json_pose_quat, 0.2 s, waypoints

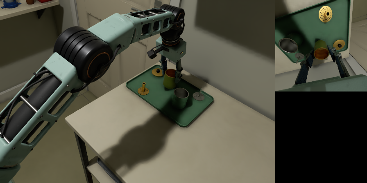R 755 51 70, 26 0 -97, 0 100 0, 57. Base. Camera 141 -326 629, 54 49 -69, 71 -70 5
{"arm": {"position": [0.755, 0.051, 0.070], "rotation": [0.131, 0.000, 0.991, 0.002], "gripper": 0.057}, "base": [0.000, 0.000, 0.000]}

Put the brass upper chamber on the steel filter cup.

{"arm": {"position": [0.755, 0.051, 0.075], "gripper": 0.048}}
